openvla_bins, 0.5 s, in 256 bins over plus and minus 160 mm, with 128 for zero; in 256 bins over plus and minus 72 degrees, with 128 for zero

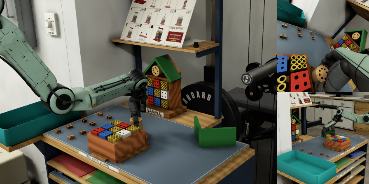R -10 130 1700, 7 95 32, -2 -31 95, 47, tips 20 21 148, 32 87 150, 7 86 150, -13 51 68. Base. Camera 1473, -6 -95 -32

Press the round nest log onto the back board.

128 126 128 128 128 128 108 126 94 138 131 145 132 128 145 134 128 128 128 128 128 128
